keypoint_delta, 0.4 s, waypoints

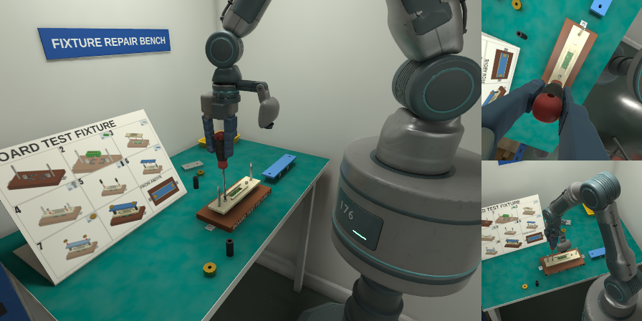R -37 281 642, -1 100 1, 91 2 -41, 30. Base. Camera 483, 0 43 90, 100 0 0

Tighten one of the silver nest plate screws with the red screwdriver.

R494502496539501518467500480 B500500500
